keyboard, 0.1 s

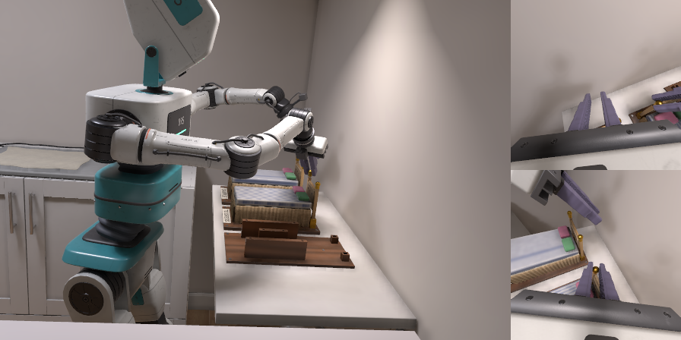R 222 396 1468, 29 74 61, 91 -1 -42, 15. L 264 369 1612, 70 71 -10, -15 0 -99, 24. Base. Camera 1473, 3 27 96, 100 -10 0

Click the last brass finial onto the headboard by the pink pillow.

R> f2 x15
